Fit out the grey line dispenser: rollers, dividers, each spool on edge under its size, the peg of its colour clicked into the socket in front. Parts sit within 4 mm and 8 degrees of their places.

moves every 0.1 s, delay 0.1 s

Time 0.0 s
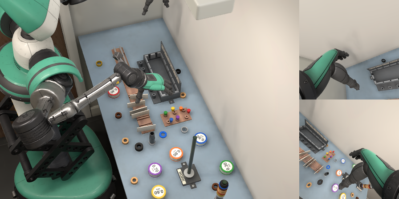C553 R504794478501600500588499548096t515488623i521606624m504606625r487607622l472604602e416753414 L507807608499600500412499452096t515512623i521394624m504394625r487393622l472396602e417799626

hold
Le503508494
Le507520485
Le511528476
Le512528472
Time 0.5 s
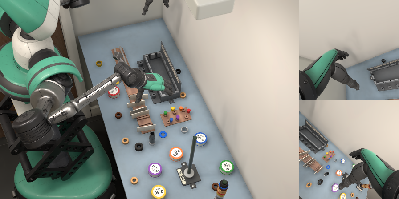C553 R504794478501600500588499548096t515488623i521606624m504606625r487607622l472604602e416753414 L507806608499600500412500452096t515512623i521394624m504394625r487393622l472396602e418802624

Le512526469
Le511523466
L499500500e511520464
Le510516463
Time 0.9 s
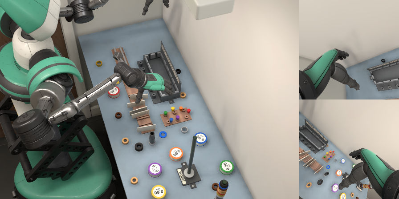C553 R504794478501600500588499548096t515488623i521606624m504606625r487607622l472604602e416753414 L507806608500600500412499452096t515512623i521394624m504394625r487393622l472396602e423813612

L499501500e509512466
Le505506478
hold
hold
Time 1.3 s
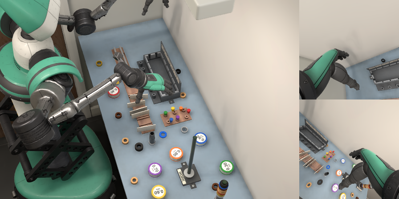C553 R504794478501600500588499548096t515488623i521606624m504606625r487607622l472604602e416753414 L507807608500600500412499452096t515512623i521394624m504394625r487393622l472396602e426818599

hold
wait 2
Li499500500m500507500r500502500
Li497500500m500533494r500520501l501508504
Li495500500m501556473r501552487l503537506
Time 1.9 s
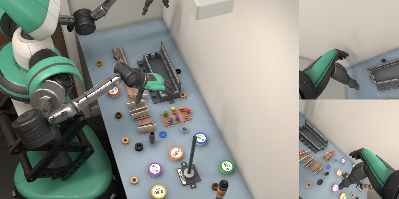C553 R504794478501600500588499548096t515488623i521606624m504606625r487607622l472604602e416753414 L507807608500600500412500452096t515512623i521394624m504398625r488395622l472396602e426818599

Li495500500m502552456r502563458l507561486
Lm502530460r502544447l506556457
Lm501509477r502516459l505528452
Lm501503491r501502485l501504470
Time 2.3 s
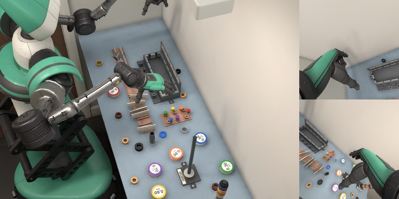C553 R504794478501600500588499548096t515488623i521606624m504606625r487607622l472604602e416753414 L507806608500600500412500452072t515512623i516395624m506455586r489459585l478456591e426818599

Lm500500494r500500498l500499493
Lr500500498l500500498
L499501500t500498501i500508502r500499496
L495507498500500499500t500493502i500513502l500500498e494508505
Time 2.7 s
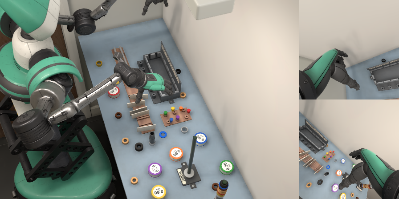C553 R504794478501600500588499548096t515488623i521606624m504606625r487607622l472604602e416753414 L507806608500600500412500452072t515512623i515395624m506456574r490460569l479461561e426818599

L490514495501501498500t500488501i500516501e487517511
L482524492502502496500t500487501i500512500e475527520
L476533489502503494500t500490500i500511500e465532527
L471540487502503493500i500512500e455532532
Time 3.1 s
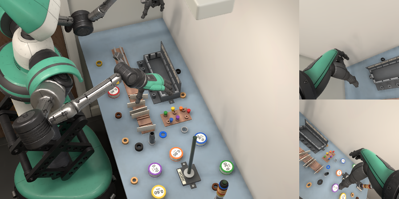C553 R504794478501600500588499548096t515488623i521606624m504606625r487607622l472604602e416753414 L504812606503600502412503453053t515502625i515411625m506456574r490460566l479461560e421824603

R499499500 L469544485502504493500t500497498i500512500e450531529
L468545485503504494500t500492499i500512500e448532518
L468546485503504494500t500489500i500512500e447532507
L468545485502504493500t500488500i500512500e445530503
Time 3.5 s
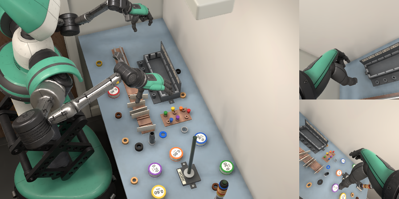C553 R504794478501600500588499548096t515488623i521606624m504606625r487607622l472604602e416753414 L492829601513599506410514458038t515494624i515425626m506456574r490460566l479461560e402837614

L468545485502504493500t500489500i500506500e442525502
L468545486503503493500t500490500i500505500e441519501
L469545486503503493500t500490500e440512501
L469545485503504493500t500489500
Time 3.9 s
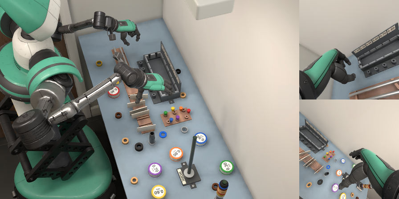C553 R504794478501600500588499548096t515488623i521606624m504606625r487607622l472604602e416753414 L478849594524597509410526464018t515479624i515436626m506456574r490460566l479461560e373848614

L469544485503504493500t500495499i501507498l500500499
L473541487503503494500t500499500i500501500l500499500
L479536490502503496500t500499500
L487529494501502498500t501490498i501507498m500500499r500500499l500500499
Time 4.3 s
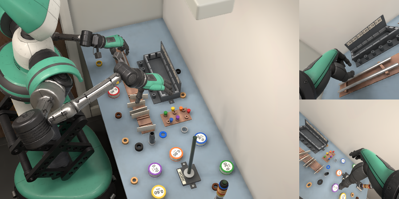C553 R504794478501600500588499548096t515488623i521606624m504606625r487607622l472604602e416753414 L468864589532594511411534469009t515472624i516441625m506456574r490460566l479461559e356849613

L494521497t500499500i500498500m500501500r500501500l501500500
L498512499500500499500t499499500m500500501
Lt499502501i499494501m500500501r500500501l500500501
L500501500
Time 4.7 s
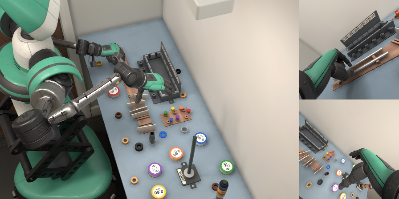C553 R504794478501600500588499548096t515488623i521606624m504606625r487607622l472604602e416753414 L464874587535593511412537471007t515469624i516439625m506457574r490460566l479461559e349848612

L500500501
hold
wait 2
L500502499
L500505499
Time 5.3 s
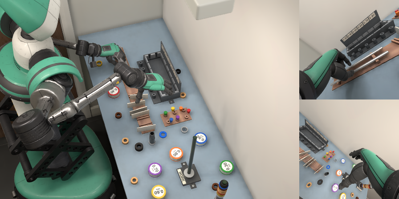C553 R504794478501600500588499548096t515488623i521606624m504606625r487607622l472604602e416753414 L464874587535593511412537471007t515469624i516438625m506456575r490460566l478461560e349848612

L500509499
L500511500
L500511500
L500508500e500499502
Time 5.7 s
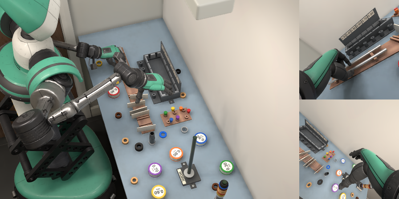C553 R504794478501600500588499548096t515488623i521606624m504606625r487607622l472604602e416753414 L464878587535593511412537471007t515469624i516438625m506456575r490460566l478461560e348849611

L500505500
hold
hold
hold
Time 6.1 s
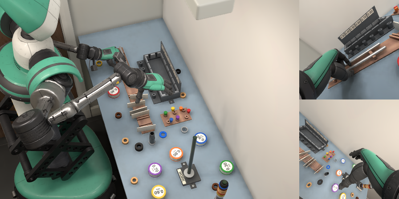C553 R504794478501600500588499548096t515488623i521606624m504606625r487607622l472604602e416753414 L464880587535593511412537471007t515469624i516438625m506456575r490460566l478461560e348848612

Lt500495500i500504500
hold
Lt500495500
Li500504500
Lt500501500i500504501
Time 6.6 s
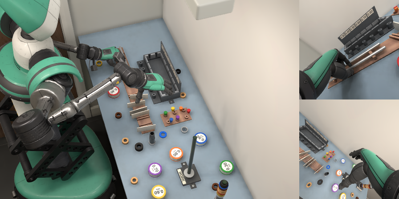C553 R504794478501600500588499548096t515488623i521606624m504606625r487607622l472604602e416753414 L464880587535593511412537471001t515465625i516442625m506456575r490460566l478461560e348848612

Lt500501500
Lt500496499i500502499
Lt501491498i501505497m500500497r500500497l501500498
hold
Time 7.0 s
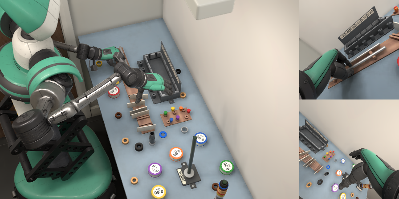C553 R504794478501600500588499548096t515488623i521606624m504606625r487607622l472604602e416753414 L464880587535593511412537471001t515466625i516444626m506456575r490460566l478461560e348848612

Lt501491498i501506498m500500497r500500497l501500497
L500499500m500500497r500500497l500500497
Lt500493498m500500497r500500497
Lm500500497r500500497l500500498
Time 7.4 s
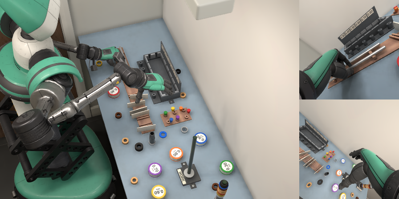C553 R504794478501600500588499548096t515488623i521606624m504606625r487607622l472604602e416753414 L464880587535593511412537471000t515464625i516443626m506456571r490460562l479461556e348848612

L500498500
L500491500m500500497r500499498l500499498
L501483500
L503477499500500501500
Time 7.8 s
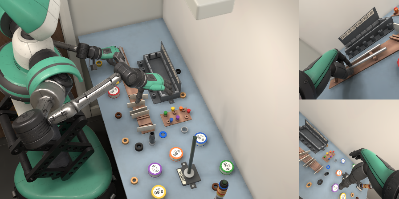C553 R504794478501600500588499548096t515488623i521606624m504606625r487607622l472604602e416753414 L464876587535593511412537471000t514464625i516443626m506456567r490459559l478460554e349848612

L508476497500500503500
L521482493498500507500
L536489489496500512500
L545495485495500515500
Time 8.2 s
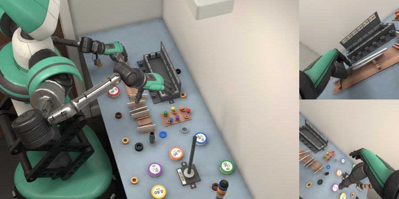C553 R504794478501600500588499548096t515488623i521606624m504606625r487607622l472604602e416753414 L472870585527596509409528470000t514464625i516443626m506456567r490459559l478460554e362851610

L548496483495500515500
L547497483495500515500e569492482
L547496483495501515500e569480493
L547496484495501515500e568469499
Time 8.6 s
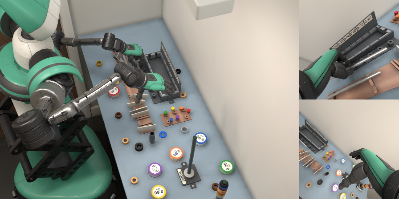C553 R504794478501600500588499548096t515488623i521606624m504606625r487607622l472604602e416753414 L488869579508600503405508469000t514464625i516443626m506456567r490459559l478460554e384851604

L547497485495500515500e563467491
L545499486495499514500e555468480
L539502486495500512500e546468479
L526506490497500508500e530474490
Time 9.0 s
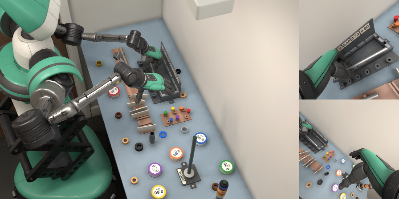C553 R504794478501600500588499548096t515488623i521606624m504606625r487607622l472604602e416753414 L506868572487599496406486469000t514464624i516443626m506456567r490459559l478460554e410839600

L514510496t502493498i501507498r499499500e515483500
L504510500499499501500e505493505
Le501496506
L500501501
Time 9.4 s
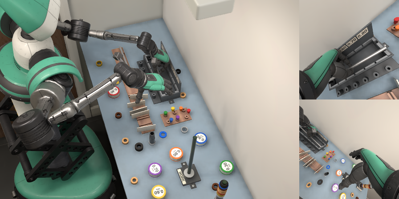C553 R504794478501600500588499548096t515488623i521606624m504606625r487607622l472604602e416753414 L511871570481598494407480470000t515464625i516443626m506456567r490459559l478460554e419830598

L500500500500500499500
hold
hold
L500500501
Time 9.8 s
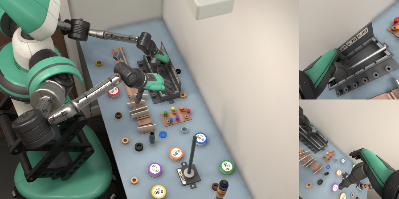C553 R504794478501600500588499548096t515488623i521606624m504606625r487607622l472604602e416753414 L511871570481598494407480470000t515464625i516443626m506456567r490458559l478460554e418830599

hold
hold
hold
L500500501
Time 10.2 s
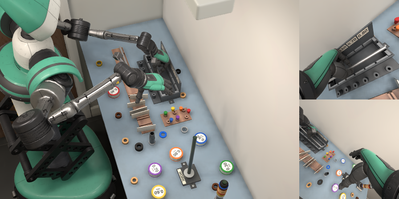C553 R504794478501600500588499548096t515488623i521606624m504606625r487607622l472604602e416753414 L511872571481598494407480469000t515464625i516443626m506456567r490458559l478460554e418830599

hold
hold
hold
L499499500
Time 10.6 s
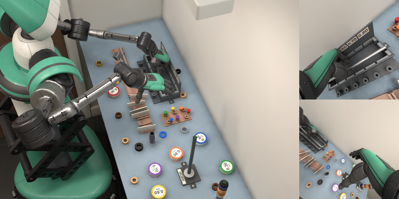C553 R504794478501600500588499548096t515488623i521606624m504606625r487607622l472604602e416753414 L511872571481598494407480469000t515464625i516443626m506456567r490458559l478460554e418830599

L498499500501499500500
hold
L499501500
L499503500
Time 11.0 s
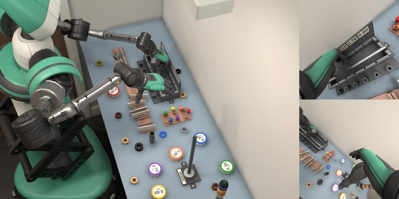C553 R504794478501600500588499548096t515488623i521606624m504606625r487607622l472604602e416753414 L511872571482598494407481469000t515464625i516443626m506456567r490458559l478460554e418830599

L499506500
L500509500
L500510500
L500507500
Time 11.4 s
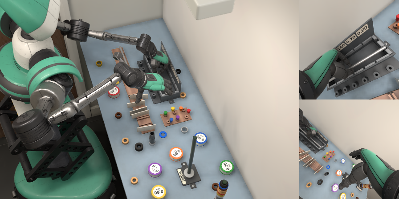C553 R504794478501600500588499548096t515488623i521606624m504606625r487607622l472604602e416753414 L510875571481598494407481469000t515464625i516443626m506456567r490458559l478460554e418831598

hold
hold
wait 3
L500499499
hold
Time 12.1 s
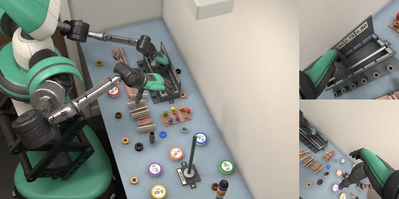C553 R504794478501600500588499548096t515488623i521606624m504606625r487607622l472604602e416753414 L510876571481598494407481469000t515464625i516443626m506456566r490458559l478460554e417832598

hold
hold
L500505500t500494498
L499510500
L499509500
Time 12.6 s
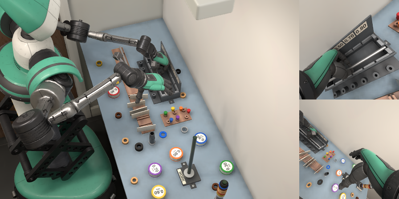C553 R504794478501600500588499548096t515488623i521606624m504606625r487607622l472604602e416753414 L511877571482598494407481469000t515464624i516443626m506456566r490458559l478460554e417832598

hold
hold
hold
L499501500t501497500i501504499
L500502500t500501500i500501500
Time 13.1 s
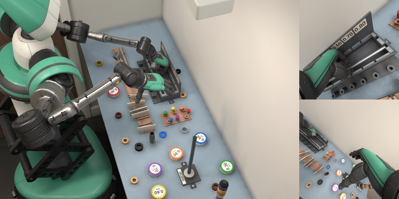C553 R504794478501600500588499548096t515488623i521606624m504606625r487607622l472604602e416753414 L510878571481598494407480468000t515463624i516443626m506456566r490458559l478460554e417832598

Li500499500
Lt500502500i500498500
L499500499t500503500i500498500
L499498499t500504500i499497500
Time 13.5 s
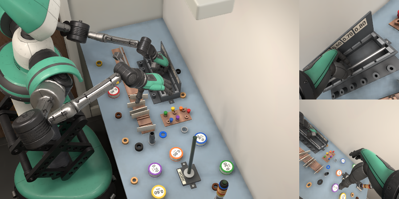C553 R504794478501600500588499548096t515488623i521606624m504606625r487607622l472604602e416753414 L511879571481598494407480468000t515464624i516442626m506456566r490458559l478460554e417832597

L499490500t500507500i499496499m500500502r500500502l500500502
L499481500t500509500m500502504l500501504
L498472499t501510501m500501504
L496469499m500501504r500500502l501501503
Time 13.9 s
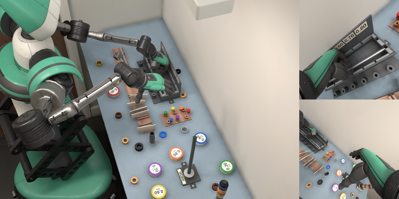C553 R504794478501600500588499548096t515488623i521606624m504606625r487607622l472604602e416753414 L510874571481598494407481469005t514467623i515438625m506457569r490459561l478460556e418831598

L495473499t501503501r500500502l501501502
L494482499t500498500m500500502l501500502
L495491498t500496500m500499502r500500502
Lr500500502
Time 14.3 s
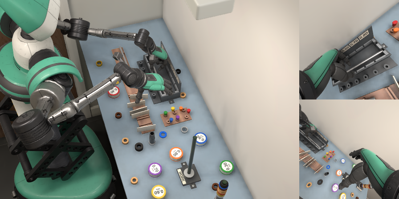C553 R504794478501600500588499548096t515488623i521606624m504606625r487607622l472604602e416753414 L508865570482598494407481469010t515472624i515437625m506457572r490459563l479461559e418830600

hold
Lm500500501r500501501
Lr500501501
hold
Le497509486
Le495516475
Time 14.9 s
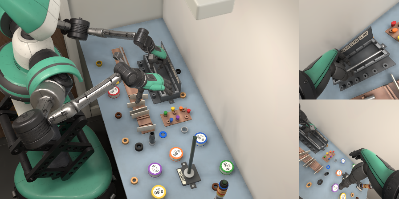C553 R504794478501600500588499548096t515488623i521606624m504606625r487607622l472604602e416753414 L508864570481598494407481469008t515469624i515437625m507457574r490460565l479461559e418830600

Le494518469
L500501501e494515469
Le495512469
hold
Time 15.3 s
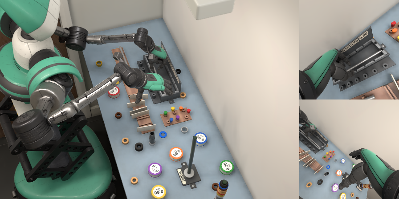C553 R504794478501600500588499548096t515488623i521606624m504606625r487607622l472604602e416753414 L508864570482598494407481469008t515469624i515437625m507457574r490460565l479461559e416836589

L499500500
hold
L500500500500499500500
hold
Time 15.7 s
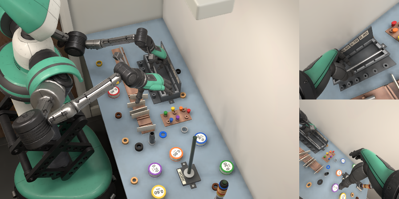C553 R504794478501600500588499548096t515488623i521606624m504606625r487607622l472604602e416753414 L508864570482598494407481469008t515469624i515437625m507457574r490460565l479461559e415838584

hold
L494500503501500499500
L486501507501501497500e485510515
L476503513502501494500e474516529
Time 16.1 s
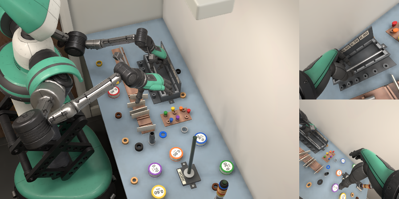C553 R504794478501600500588499548096t515488623i521606624m504606625r487607622l472604602e416753414 L508864570482598494407481468008t515469624i515437625m507457574r490460565l479461559e415839584

L467504518502500491500e464518541
L459505522503500490500e456516550
L455506524503501490500e448513548
L453507524503501490500e442511539
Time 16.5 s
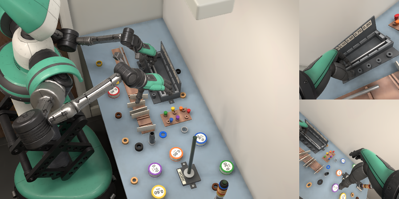C553 R504794478501600500588499548096t515488623i521606624m504606625r487607622l472604602e416753414 L493866578495600499405495468008t515469624i515437625m507457574r490460565l479461559e396846604

L453507523503501489500
L458507521503501490500
L466509518503501492500
L478512512502500495500
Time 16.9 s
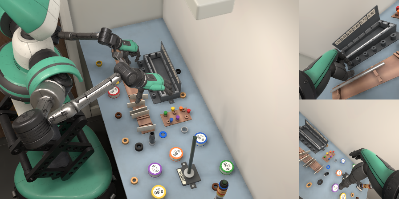C553 R504794478501600500588499548096t515488623i521606624m504606625r487607622l472604602e416753414 L478869586508600502405509469008t515469624i515437625m507457574r490460565l479461559e377849612

L489513506
L496510502
L499506501
hold
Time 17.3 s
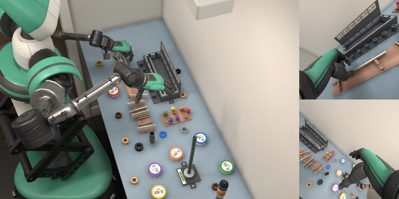C553 R504794478501600500588499548096t515488623i521606624m504606625r487607622l472604602e416753414 L472873589513599504406514470008t515469624i515437625m507457574r490460565l479461559e367849615

hold
hold
L500502500
L500505501500501500500
L500509501
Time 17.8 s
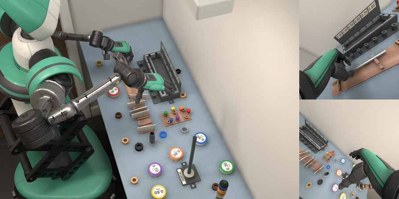C553 R504794478501600500588499548096t515488623i521606624m504606625r487607622l472604602e416753414 L472875589513599504406513470008t515469624i515437625m507457574r490460565l479461559e366849615

L500511500
L500511500
L500508500
L500504500
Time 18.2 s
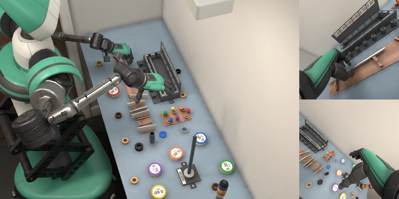C553 R504794478501600500588499548096t515488623i521606624m504606625r487607622l472604602e416753414 L472878589513599504405513470008t515469624i515437625m507457574r490460565l479461559e365849614

hold
hold
hold
L500500500t499495500i500504500
hold
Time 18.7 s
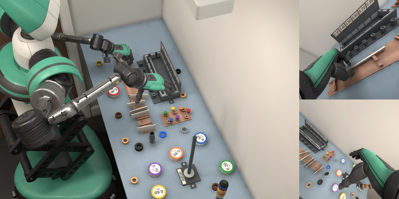C553 R504794478501600500588499548096t515488623i521606624m504606625r487607622l472604602e416753414 L472879589513599504405513470007t515469624i515437625m507457574r490460565l479461559e365849614

Lt500495500
Lt500495500i500504500
Lt500499500i500504500
Li500504500
